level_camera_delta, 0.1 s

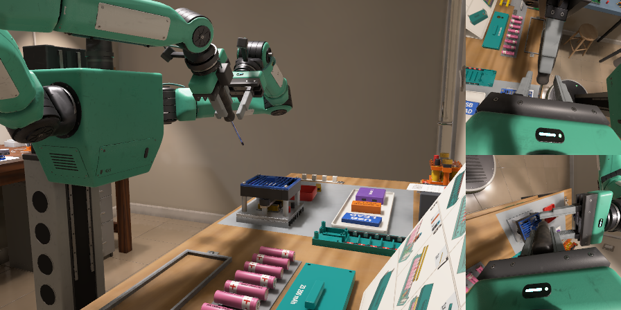R -19 26 917, 30 70 65, 30 -71 64, 29. L -8 44 945, -31 70 -64, -90 0 44, 45. Base. Camera 309, 0 15 99, 100 1 0

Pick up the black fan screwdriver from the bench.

R500500500500500500471 L512482527502499499500 B500500500
